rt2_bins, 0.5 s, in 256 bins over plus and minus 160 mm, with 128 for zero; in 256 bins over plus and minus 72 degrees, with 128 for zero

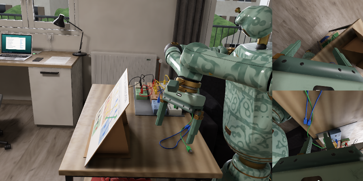R 365 -61 125, -10 -49 -87, 98 -18 -1, 40. L 503 344 237, 20 15 -97, 57 -82 -1, 110. Base. Camera 662 932 582, -7 -93 -36, -100 5 6

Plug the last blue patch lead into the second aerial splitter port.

0 108 141 106 108 132 99 163 128 128 128 128 128 128 0 128 128 128
